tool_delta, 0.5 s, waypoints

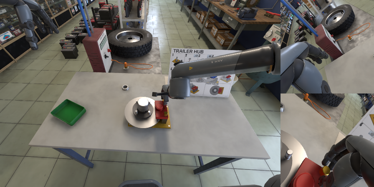R 133 509 397, -2 100 -2, 7 2 100, 22, tips 16 27 124, 25 66 125, 6 66 125, -13 41 64. L -314 163 389, 0 100 0, 4 0 -100, 96, tips 17 13 122, 29 -106 123, 6 -107 125, -18 -107 121. Head -2 49. Camera 1479, 0 75 66, 100 0 0

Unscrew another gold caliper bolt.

R501504498499501626501t500500500i500500500m500500500r500499503 L499499501500500500500 E500500
